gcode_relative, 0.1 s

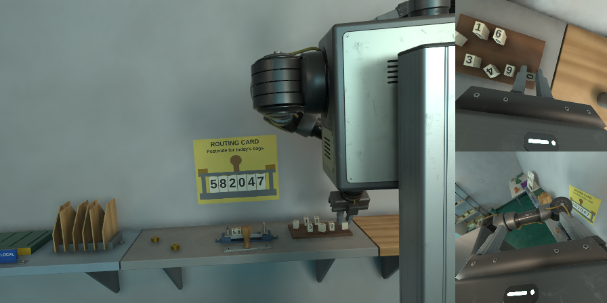R 320 36 589, 7 95 -29, 98 -13 -18, 110. L 547 61 42, 54 8 -84, 15 -99 0, 19. Base. Camera -656 280 451, 98 12 -13, 11 -99 -7

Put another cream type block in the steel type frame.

T2 G91 G1 X0.0 Y1.4 Z6.0 A0.0 B0.0 C-0.2 S13.1
